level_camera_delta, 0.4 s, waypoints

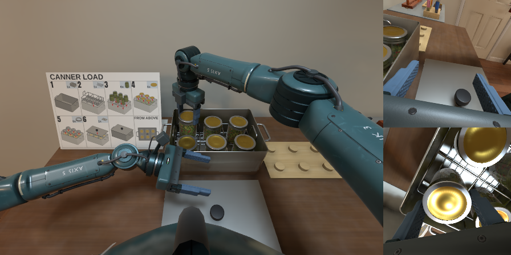R -14 377 465, -2 100 -1, 70 1 -71, 70. L 37 387 229, 96 26 -7, -7 0 -100, 88. Base. Head 0 43. Camera 520, 0 68 73, 100 0 0

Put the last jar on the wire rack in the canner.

R500528500500499500486 L500500500501500500500 B500500500 E501500
